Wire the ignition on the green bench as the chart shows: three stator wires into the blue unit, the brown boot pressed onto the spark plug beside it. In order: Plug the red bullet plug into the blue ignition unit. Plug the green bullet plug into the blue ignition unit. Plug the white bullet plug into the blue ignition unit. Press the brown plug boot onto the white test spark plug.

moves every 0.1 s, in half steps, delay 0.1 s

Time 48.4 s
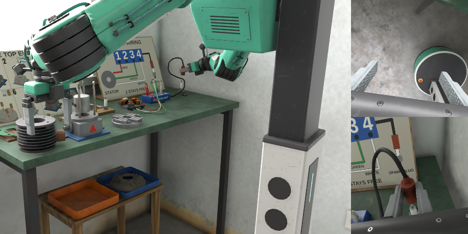C516 R510590774426535558562501579022e556561651 L418585506500600500556501583110e457521421

R498524498
R502524498
R502526498
R502524500
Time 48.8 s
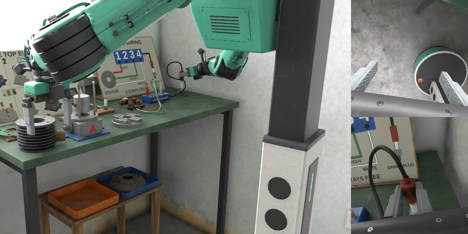C516 R509596774426536557562501579022e556560652 L418585506500600500556501583110e457521421

R502524500
R502524500498500498500
R500528502
R500530502498500496500
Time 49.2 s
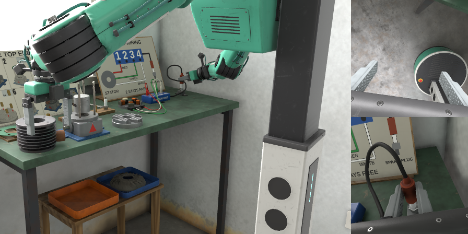C516 R509601774426536557562502579022e557559653 L418585505500600500556500583110e457521421

R500532502
R500532502498500496500
R500526502
hold
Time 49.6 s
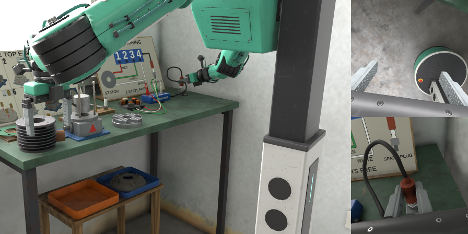C516 R509603774426536557562501579022e557558655 L418585505500600500556500583110e457521422

hold
R500510500498500498500
R500498500500500500500
R500496500
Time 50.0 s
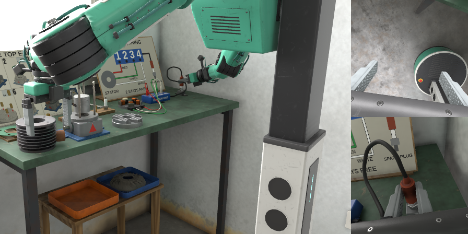C516 R509603774426536557562501579022e557559654 L418585505500600500556500583110e457521422

hold
hold
hold
R502496502500500500511
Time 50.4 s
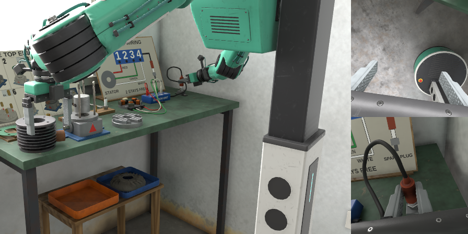C516 R509603774426536557562501579022e557559653 L418585506500600500556501583110e457521421

hold
hold
hold
R504496496
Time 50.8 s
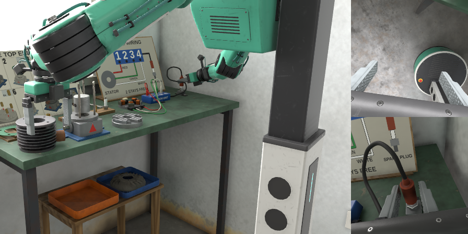C516 R509603774426536557562501579033e557559654 L418585506500600500556501583110e457521421

R516490484
R531480472500500500512
R546460463
R552442458500500500512
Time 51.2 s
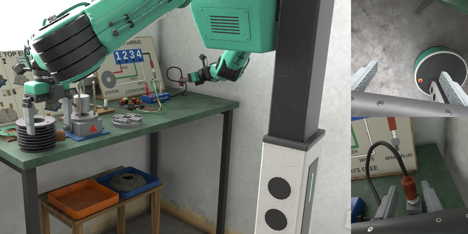C516 R514600771426537557562501579045e559564647 L418585506500600500556501583110e457521421

R546430463
R537426470500498500504
R526434481
R517452488
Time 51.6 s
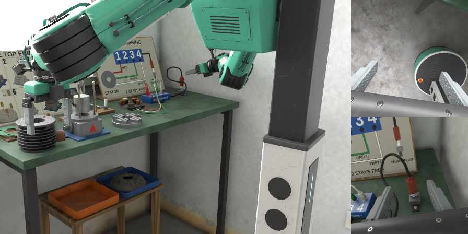C516 R523586763427537557562501579060e561568640 L418585505500600500556501583110e457521421

R507472493500500502500
R504490498
hold
hold
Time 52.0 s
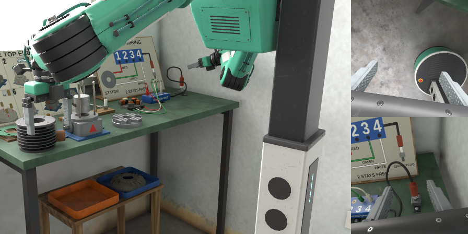C516 R524581762426537557562501579060e561569639 L418585506500600500556501583110e457521421

hold
hold
hold
hold
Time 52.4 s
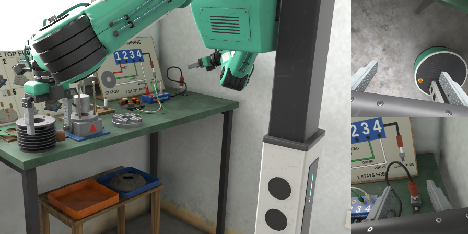C516 R524581763426537557561501579060e561569639 L418585506500600500556501583110e457521421

hold
hold
hold
hold
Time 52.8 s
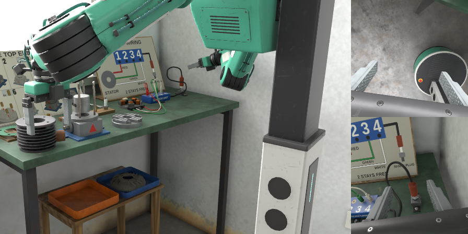C516 R524581763426537557561501579060e561569639 L418585506500600500556501583110e457521421

done
